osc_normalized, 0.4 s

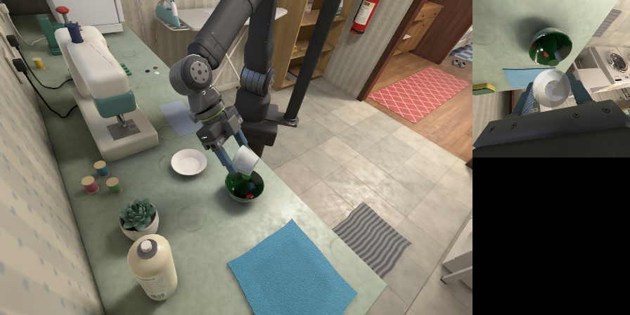R 31 485 146, -59 19 -78, -35 -94 3, 65. Camera 32 876 565, 1 -69 -73, -98 -15 12

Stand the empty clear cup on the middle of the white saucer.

[0.213, -0.092, 0.008, -0.035, -0.422, 0.119, -0.10]
